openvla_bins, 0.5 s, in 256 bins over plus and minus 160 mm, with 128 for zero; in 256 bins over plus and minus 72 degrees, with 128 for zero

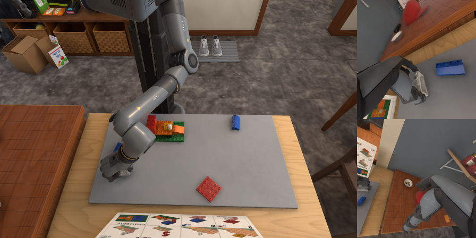R -416 -232 502, 2 58 82, -45 73 -51, 96, tips 17 -13 122, 29 106 123, 6 107 125, -18 107 121. L -209 184 730, 1 59 81, 95 -25 17, 37, tips 15 -9 124, 27 -82 125, 6 -44 73, -13 -40 64. Base. Camera 743, -2 -58 -81

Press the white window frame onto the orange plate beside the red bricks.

128 128 128 128 128 128 255 128 128 128 128 128 128 128 128 128 128 128 128 128 121 117 128 128 128 57 129 125 127 128 130 127 128 128 124 128 128 124 128 128 128
